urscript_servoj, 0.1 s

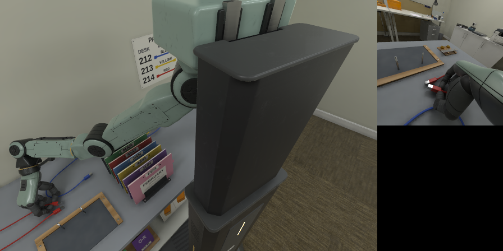R joints -54 47 38 37 -99 -78, 320 537 801, -19 -27 -94, -76 65 -3, 0, tips 22 42 128, 25 67 130, 8 54 75, -14 51 66. Torso joints 617. Base. Camera -260 237 1552, 63 -39 -67, -53 -85 0
servoj([-0.9402, 0.8216, 0.6630, 0.6456, -1.7217, -1.3553])
rq_move(255)
set_thumb([0.022, 0.042, 0.128])
set_index([0.025, 0.067, 0.130])
set_middle([0.008, 0.054, 0.075])
set_ring([-0.014, 0.051, 0.066])
set_torso([0.617])
set_base([0.000, 0.000, 0.0000])

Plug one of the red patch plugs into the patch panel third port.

servoj([-0.9403, 0.8221, 0.6621, 0.6455, -1.7215, -1.3555])
set_thumb([0.023, 0.050, 0.124])
set_index([0.027, 0.059, 0.125])
set_middle([0.008, 0.055, 0.075])
set_ring([-0.014, 0.052, 0.066])
set_base([0.000, 0.000, -0.0003])
